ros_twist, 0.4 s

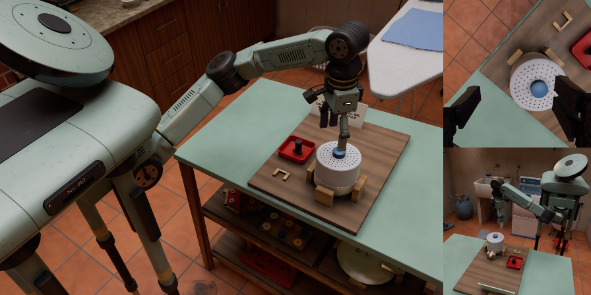R 515 -443 1099, 0 0 -100, 75 66 0, 84. Camera -187 -663 1696, 58 49 -66, 57 -81 -10

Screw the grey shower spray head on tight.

finished: true
